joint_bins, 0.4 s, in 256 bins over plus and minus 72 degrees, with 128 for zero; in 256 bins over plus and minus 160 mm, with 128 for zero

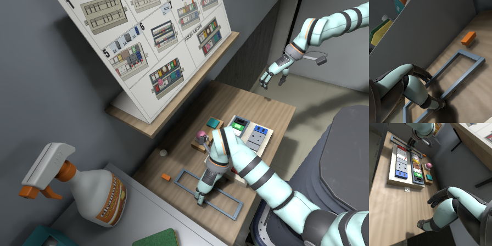R joints 19 64 -35 127 69 -63 27, 374 -206 121, 0 0 -100, 71 71 0, 43, tips 13 11 104, 18 68 105, 4 67 105. L joints 15 -1 -11 95 19 -144 150, 405 243 23, 0 0 -100, 0 -100 0, 54, tips 13 -6 105, 18 -72 106, 4 -73 105. Torso joints 291. Base. Camera 269 408 671, 43 -44 -79, -82 -56 -14

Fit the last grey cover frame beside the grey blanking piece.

128 128 128 128 128 128 128 138 128 128 128 128 128 128 128 128 128 128 128 123 146 147 102 132 122 128 128 128 128 128 128 128 128 128 128 128 128 128
